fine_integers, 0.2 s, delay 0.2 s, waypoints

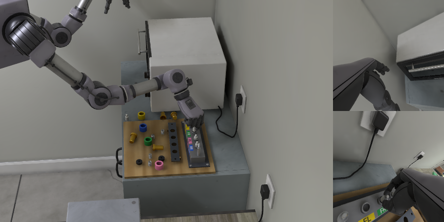R 570 -490 72, -1 1 -100, 18 -98 -1, 2, tips 15 34 124, 21 57 125, 5 45 63, -12 42 56, -28 39 51. L 617 192 328, 0 0 -100, -100 0 0, 96, tips 15 12 123, 26 -105 124, 5 -106 125, -16 -106 122, -40 -102 103. Base. Camera -442 -1766 1354, 45 66 -59, 82 -57 0
56995,-48989,7196,-31202,-2784,158,243,1451,3367,12385,2134,5720,12497,500,4501,6294,-1173,4243,5585,-2759,3942,5081,61666,19182,32768,-22214,22212,-6,9600,1502,1196,12309,2592,-10542,12444,500,-10618,12530,-1612,-10633,12168,-3972,-10202,10319,0,0,0

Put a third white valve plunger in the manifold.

56995,-48989,6196,-31205,-2789,149,51,1570,4065,12157,2037,4989,12221,500,4427,6372,-1161,4247,5577,-2738,3949,5074,61648,19186,32754,-22215,22214,-2,9600,1500,1196,12309,2592,-10542,12444,500,-10618,12530,-1612,-10633,12168,-3972,-10201,10319,-12,2,1
